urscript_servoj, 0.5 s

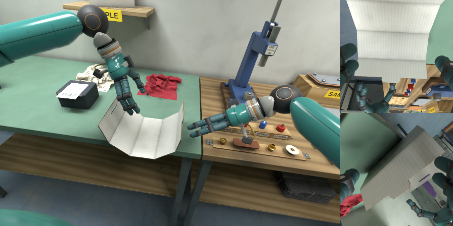R joints 25 89 12 104 134 -71 -114, 462 -298 101, 14 78 -61, -69 52 50, 96, tips 0 -57 145, 12 56 147, -12 56 147. L joints 123 38 -65 78 107 -80 -117, 533 -97 153, -5 -43 -90, 99 -12 0, 100, tips 0 59 145, 12 -57 147, -12 -58 146. Torso joints 343. Base. Camera 77 -172 458, 79 -5 -61, -1 -100 7
servoj([0.4372, 1.5481, 0.2158, 1.8230, 2.3347, -1.2311, -1.9925]) # right
rq_move(61) # right
set_thumb([0.000, -0.057, 0.145]) # right
set_index([0.012, 0.056, 0.147]) # right
set_middle([-0.012, 0.056, 0.147]) # right
servoj([2.1544, 0.6569, -1.1261, 1.3661, 1.8636, -1.4044, -2.0478]) # left
rq_move(53) # left
set_thumb([0.000, 0.059, 0.145]) # left
set_index([0.012, -0.057, 0.147]) # left
set_middle([-0.012, -0.058, 0.146]) # left
set_torso([0.343])
set_base([0.000, 0.000, 0.0000])

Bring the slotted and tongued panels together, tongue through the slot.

servoj([0.7800, 1.4954, -0.0543, 1.7103, 2.1799, -1.3747, -2.2766]) # right
servoj([2.0945, 0.8219, -1.0481, 1.4446, 1.9252, -1.4310, -2.1512]) # left
rq_move(52) # left
set_thumb([0.000, 0.060, 0.145]) # left
set_index([0.012, -0.058, 0.147]) # left
set_torso([0.347])
set_base([0.000, 0.000, -0.0001])
